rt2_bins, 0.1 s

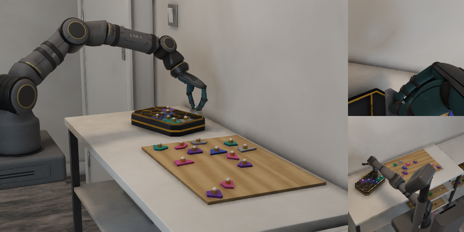R 645 73 83, 0 0 -100, 72 -70 0, 5, tips 13 29 105, 18 46 105, 3 48 105. Base. Camera -118 -1612 513, 36 90 -24, 93 -38 -1

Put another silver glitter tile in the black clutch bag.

0 128 128 128 128 128 128 255 127 128 128 128 128 128 128 128 128 128 128 128
